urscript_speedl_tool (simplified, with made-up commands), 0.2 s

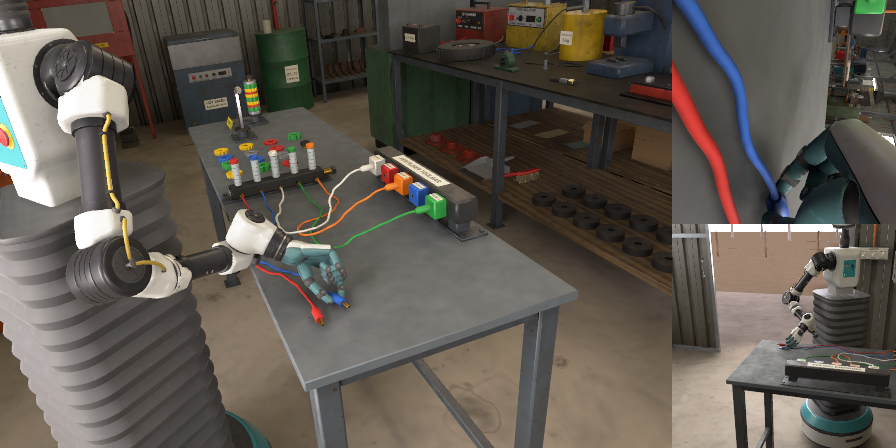R -59 601 883, 43 65 -62, 82 0 57, 5, tips 15 31 124, 16 60 125, 7 43 73, -10 40 65, -21 39 59. Base. Camera 1474, -4 44 89, 100 9 0

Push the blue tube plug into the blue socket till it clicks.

speedl(in_tool([-0.035, 0.001, -0.031, -0.02, 0.00, -0.01]), a=5)
rq_move(255)
set_thumb([0.003, 0.018, -0.008])
set_index([0.004, -0.015, -0.008])
set_middle([0.000, 0.001, -0.007])
set_ring([0.000, 0.000, -0.006])
set_little([0.002, -0.003, -0.010])
set_base([0.000, 0.000, 0.00])
